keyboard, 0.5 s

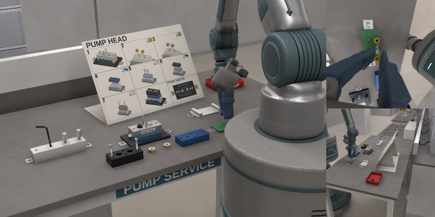R 192 623 1398, 5 96 -27, 18 -27 -94, 14. Base. Camera 675, -1 39 92, 100 3 0

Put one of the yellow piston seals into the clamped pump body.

> a93 r44 s17 q7 x6
